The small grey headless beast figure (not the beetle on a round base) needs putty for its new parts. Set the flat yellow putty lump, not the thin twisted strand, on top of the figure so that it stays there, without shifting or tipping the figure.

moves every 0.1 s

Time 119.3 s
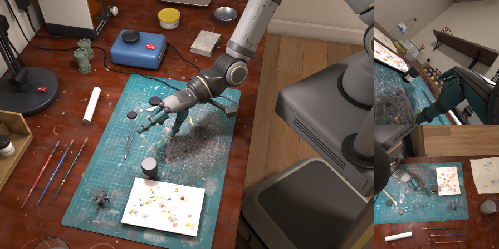C550 R484662379446577466434436460060t513490603i513589604m505536562e565585444

hold
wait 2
R501499501
R502499501
R503500502
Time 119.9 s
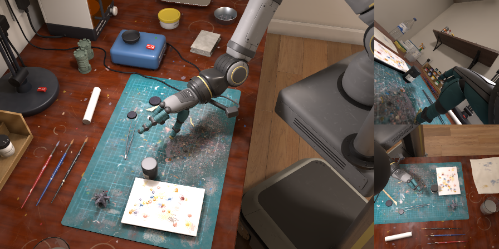C550 R484662380446577466434436460061t513490603i513589604m505536562e565585444

R503500502
R504500503
R504499503
R505499504
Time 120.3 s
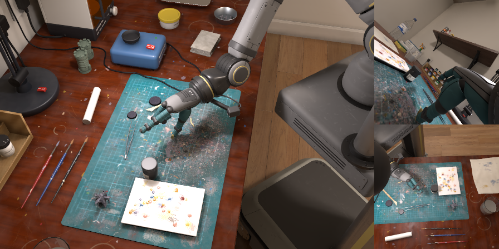C550 R485662380446577466434436460061t513490603i513589604m505536562e566585444

R505499503
R504500503
R504500503
hold
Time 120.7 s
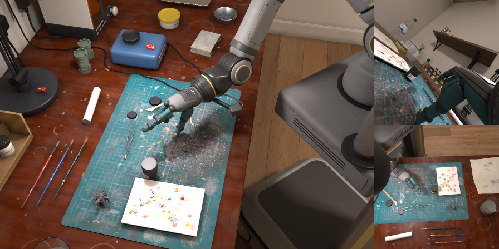C550 R486662381446577466434436460061t513490603i513589604m505536562e567585445

R502499502
hold
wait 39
R498500499502500496500
R496501497505500492500
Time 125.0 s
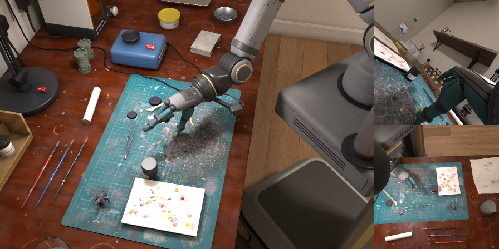C550 R486662381446577467434437460061t513490603i513589604m505536562e567584445

R494501496507500488500
R493502495508500487500
R492503495509500486500
R492504495510500485500
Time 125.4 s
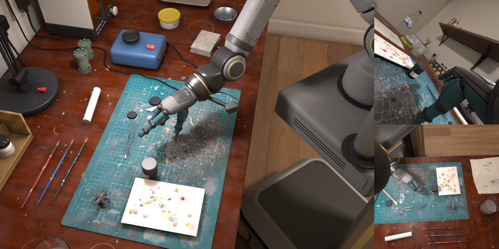C550 R484664380457586473426449455061t513490603i513589604m505536562e566581440

R492504495510500484500
R492505495510500484500
R493505495509500485500
R494505495508500487500
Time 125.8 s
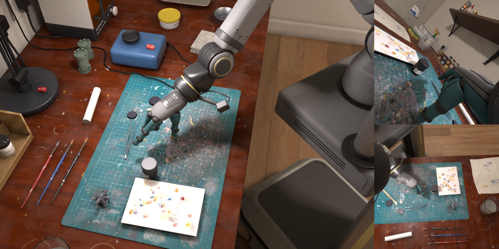C550 R482666378473595483419468450061t513490603i513589604m505536562e565578433

R496503497506500490500
R497502498505500493500
hold
hold
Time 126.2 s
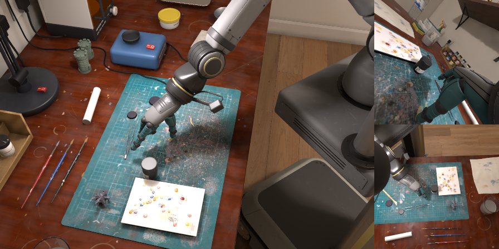C550 R481667377482598488417479449061t513490603i513589604m505536562e563577428

hold
hold
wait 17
R500501500501500498500
R499502499502500496500
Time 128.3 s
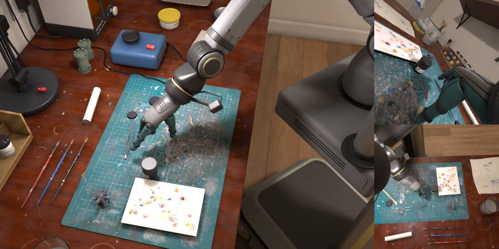C550 R481667377483598489417480449061t513490603i513589604m505536562e563577427

R498502498503500495500
R498502498503500495500
hold
Rt499500500
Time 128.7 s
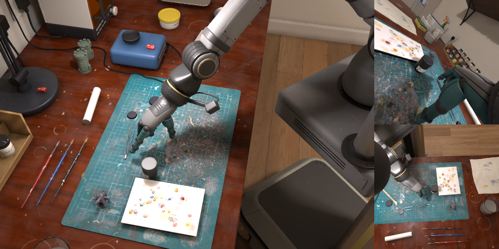C550 R480668377488599492416486448061t513489603i513589604m505536562e562577425

hold
R500500501
Rt500501500
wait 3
Rt501501500
Rt501502500
Rt501503500
hold
Rt500503501
hold
hold
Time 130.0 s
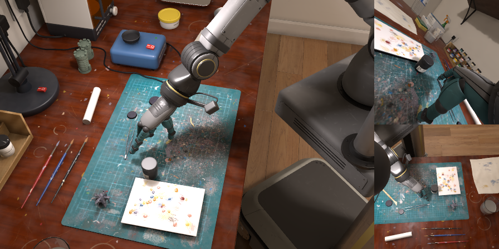C550 R480668377488599492416486448058t513493603i513589604m505536562e562577425

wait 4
Rt501501500
hold
hold
hold
R501499501
R502498502
hold
R503498502t500499500
R503499502t499497500
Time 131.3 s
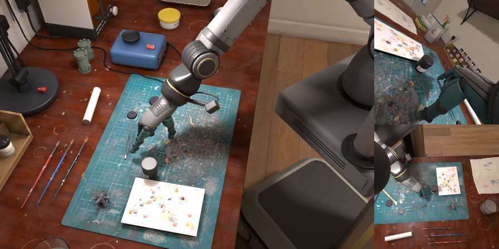C550 R481668377488599492416486448057t514494603i513589604m505536562e562577425

R504499503t499496500
R504499503
R504499503
hold
